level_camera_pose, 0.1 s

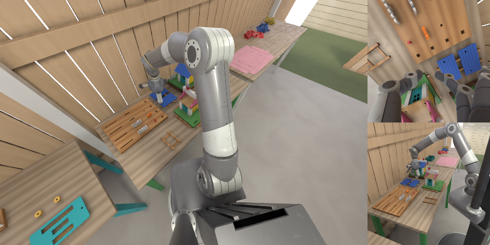R -168 629 602, -2 100 6, -27 -7 96, 29, tips 0 -27 176, 30 123 159, 0 25 178, -30 123 159. Base. Camera 813, 0 84 54, 100 0 0
R458657400498600506473493596029t500500500i500500500m500500500r500500500 B500500500

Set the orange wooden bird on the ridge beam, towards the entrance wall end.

R447665397496600506452492588029t500499500i500503497m500500499r500503498
